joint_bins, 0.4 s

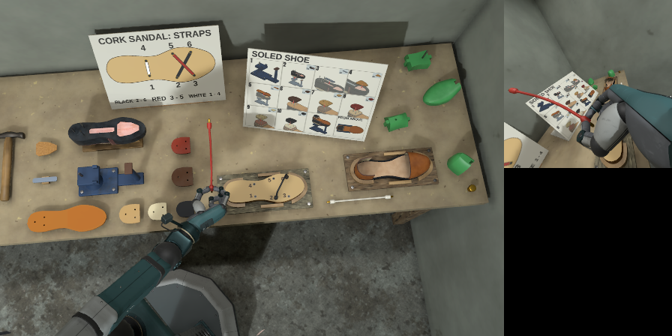R joints 79 -11 142 -24 77, 188 -472 234, 71 -60 -37, -64 -76 0, 1, tips 18 34 107, 19 56 108, 6 45 63. Torso joints 481. Base. Camera -115 -347 1482, 21 -19 -96, -67 -75 0

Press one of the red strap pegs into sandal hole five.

122 167 107 122 110 1 128 128 128 128 128 128 128 128 128 128 128 128 128
